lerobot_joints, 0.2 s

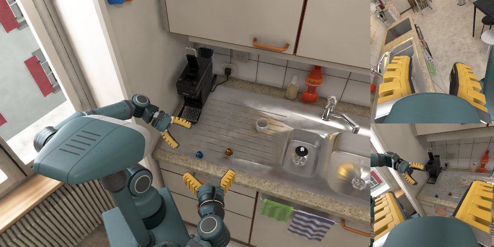R joints -34 -39 -9 133 46 44 109, 269 -73 548, 35 92 -19, 93 -36 -1, 87. L joints 22 -40 -4 145 53 67 42, 278 181 422, 55 -75 -36, -80 -34 -50, 59. Torso joints 187. Camera 73 -557 1434, 18 60 -78, 92 -38 -8
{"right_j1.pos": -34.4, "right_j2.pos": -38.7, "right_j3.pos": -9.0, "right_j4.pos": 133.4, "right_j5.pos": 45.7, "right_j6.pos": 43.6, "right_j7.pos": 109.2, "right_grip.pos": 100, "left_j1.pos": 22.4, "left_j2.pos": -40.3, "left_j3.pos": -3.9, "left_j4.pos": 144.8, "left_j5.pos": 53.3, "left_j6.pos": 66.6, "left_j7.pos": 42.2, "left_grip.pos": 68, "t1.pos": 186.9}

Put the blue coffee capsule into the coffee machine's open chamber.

{"right_j1.pos": -34.4, "right_j2.pos": -38.7, "right_j3.pos": -9.0, "right_j4.pos": 133.4, "right_j5.pos": 45.7, "right_j6.pos": 43.7, "right_j7.pos": 109.2, "right_grip.pos": 100, "left_j1.pos": 18.3, "left_j2.pos": -31.2, "left_j3.pos": 1.1, "left_j4.pos": 144.2, "left_j5.pos": 57.3, "left_j6.pos": 57.9, "left_j7.pos": 32.5, "left_grip.pos": 66, "t1.pos": 186.8}
